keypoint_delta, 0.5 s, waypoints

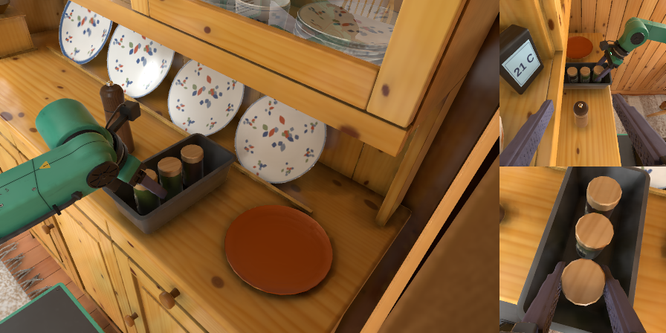R -153 480 485, 26 86 45, 86 0 -51, 45. L -323 176 709, 57 66 -49, -60 -6 -80, 80. Camera 542, 5 65 76, 100 -8 0

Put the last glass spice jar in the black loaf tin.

R500507500490500507511499495
